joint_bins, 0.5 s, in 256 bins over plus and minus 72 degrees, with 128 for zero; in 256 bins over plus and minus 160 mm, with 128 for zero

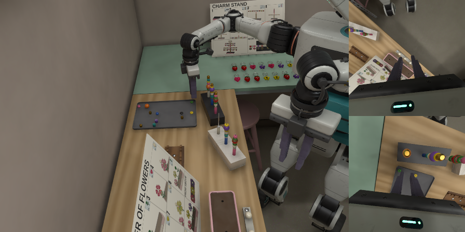R joints 107 119 -103 119 -96 95 43, 224 -535 82, 0 1 -100, 67 75 1, 23. L joints 112 4 -88 57 107 -105 55, 520 20 298, 0 0 -100, 0 100 0, 30. Torso joints 335. Base. Camera 1020 138 864, -53 -54 -66, -66 75 -9

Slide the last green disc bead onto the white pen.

126 132 121 121 123 119 131 45 128 128 128 128 128 128 128 60 128 128 128 128
